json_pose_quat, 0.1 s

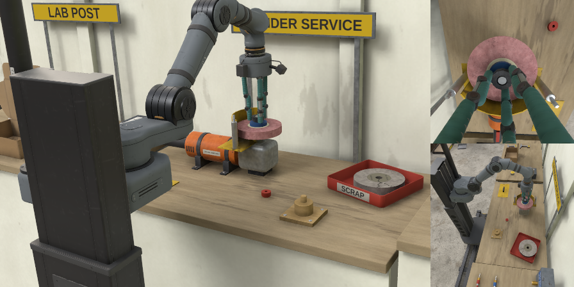R 650 -40 194, 0 0 -100, -70 -72 0, 38. Camera -927 -972 753, 77 54 -33, 55 -83 -6
{"arm": {"position": [0.650, -0.040, 0.194], "rotation": [0.001, -0.927, 0.375, -0.002], "gripper": 0.038}}

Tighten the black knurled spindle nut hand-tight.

{"arm": {"rotation": [0.001, -0.824, 0.567, -0.002], "gripper": 0.032}}
